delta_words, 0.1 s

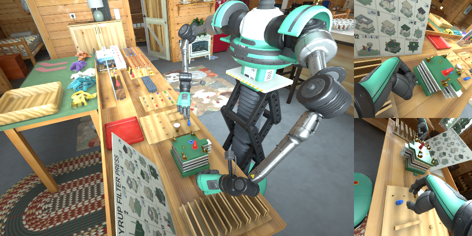R 25 637 912, -1 100 0, -12 0 -99, 25, tips 15 27 124, 24 67 125, 7 67 125, -9 40 66, -21 39 59. L 73 632 499, -3 56 82, 97 -17 15, 0, tips 21 -44 80, 17 -47 124, 7 -44 74, -10 -40 66, -22 -38 60. Base. Camera 719, -3 58 81, 100 5 0

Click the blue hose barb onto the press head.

R left 2 down 7 away 14 tipaway 1 ccw 2 open 1t500500500m500500500r500500500l501500500 L right 0t501500500i500498500m500500500r500500500l500500501 B500500500
